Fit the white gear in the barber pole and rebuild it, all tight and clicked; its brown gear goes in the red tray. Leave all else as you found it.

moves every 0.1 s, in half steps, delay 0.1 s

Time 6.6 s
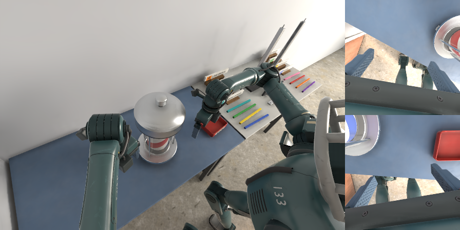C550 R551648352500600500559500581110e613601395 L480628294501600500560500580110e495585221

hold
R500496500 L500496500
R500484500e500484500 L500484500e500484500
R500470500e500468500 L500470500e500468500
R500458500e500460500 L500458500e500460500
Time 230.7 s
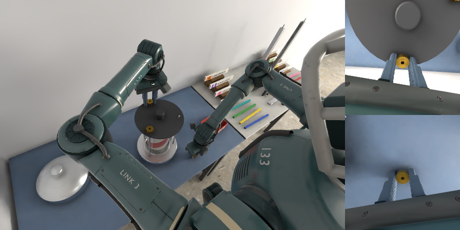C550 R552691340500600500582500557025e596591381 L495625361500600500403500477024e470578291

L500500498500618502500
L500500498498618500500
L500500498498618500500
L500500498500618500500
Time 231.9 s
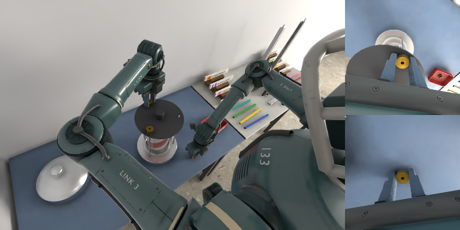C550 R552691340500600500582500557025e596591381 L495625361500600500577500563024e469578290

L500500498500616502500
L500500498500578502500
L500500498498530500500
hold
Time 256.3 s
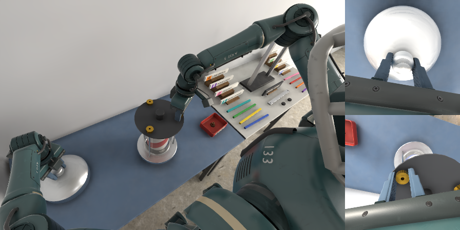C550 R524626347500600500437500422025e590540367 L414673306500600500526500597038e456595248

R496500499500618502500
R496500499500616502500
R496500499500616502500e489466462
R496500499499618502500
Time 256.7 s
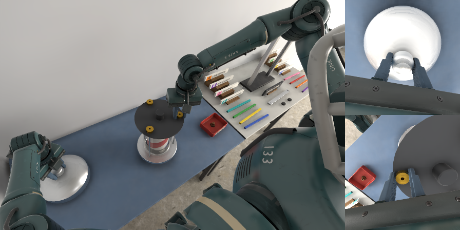C550 R524626347500600500400500500025e588533360 L414673306500600500526500597038e456595248

R496500499499618502500
R496500499500598500500
R496500499500552500500
R496500499500516502500
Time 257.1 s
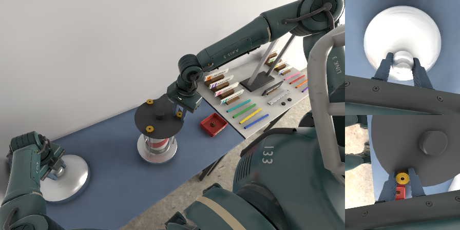C550 R524626348501600500422500562025e586529353 L414673306500600500526500597038e456595248

hold
hold
R498500499500498502510
R498500499500498502508
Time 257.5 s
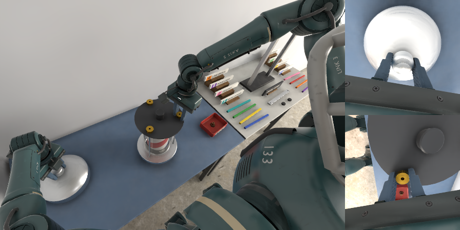C550 R524626347500600500423500564031e586528353 L414673306500600500526500597038e456595248

R498500500
hold
R500500500500480498500
R500500500500436498500
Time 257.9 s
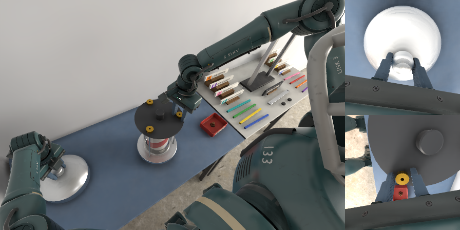C550 R524625347500600500419500558033e586529354 L414673306500600500526500597038e456595248

R500500500500398500500
R500500502500384500500
R500502502500384500500
R498502500502384500500
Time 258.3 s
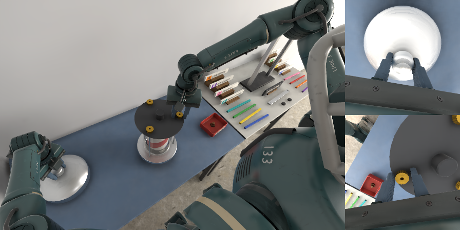C550 R524626347500600500402500480033e589535362 L414673306500600500526500597038e456595248

R498500500502384500500e506526525
R500500500500382498500
R500500500500382498500
R500502500500384500500
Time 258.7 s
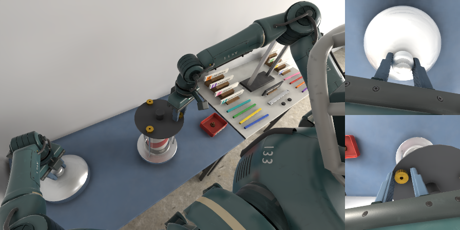C550 R524625347500600500454500411033e590542368 L414673306500600500526500597038e456595248

R500502500502384500500e504524518
R500500500502382500500
R498500500500382498500
R500502502500384498500
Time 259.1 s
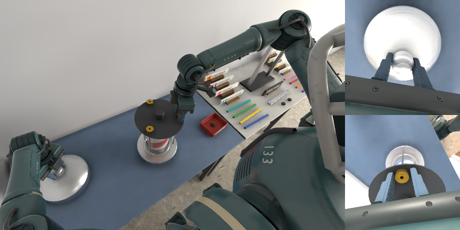C550 R524625347500600500541500409033e591548372 L414673306500600500526500597038e456595248

R500500500500384500500e503522512
R500500500500382500500
R500500500502382500500
R500502500501382498500
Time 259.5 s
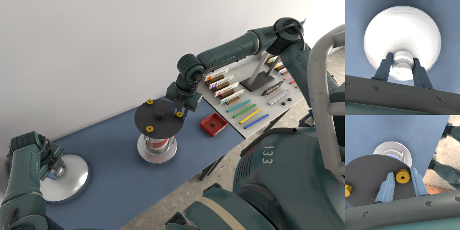C550 R524625347500600500593500464033e592552374 L414673306500600500526500597038e456595248

R498500500500382498500e499518506
R498500500500384498500
R500500500500384500500
R500502500500382500500
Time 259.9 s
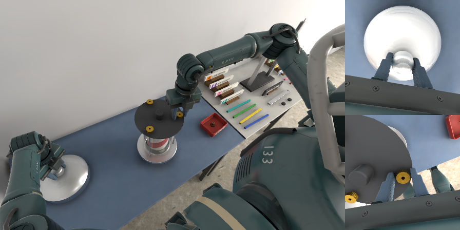C550 R524625347500600500581500559033e592558377 L414673306500600500526500597038e456595248

R500502500500400500488e501512504
R500500500500448500500
R498500500500486500500
hold
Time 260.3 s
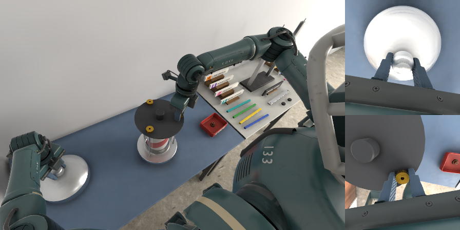C550 R524626347500600500546500589025e592560377 L414673306500600500526500597038e456595248

R498500500500518500500
R498500500500564500495
R498500500500602500500
R498500500500616500500e498478492
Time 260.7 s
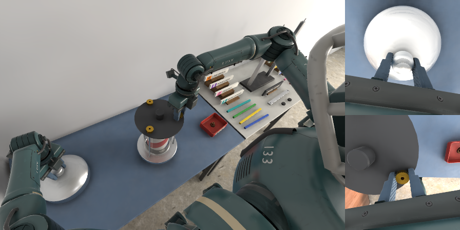C550 R524626347500600500579500562025e592559377 L414673306500600500526500597038e456595248

R498500500500618500500
R498500500500618500500
R498500500500618502500
R498500500500618502500e499472488
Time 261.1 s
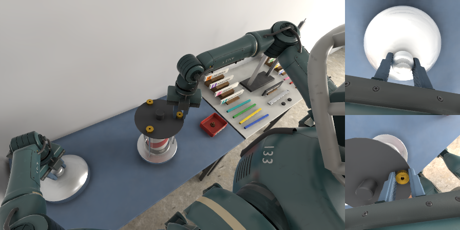C550 R524626347500600500597500477025e592554375 L414673306500600500526500597038e456595248

R498500499500618502500
R498500499500618502500
R498500499500616502500
R498500499500616502500e496472484
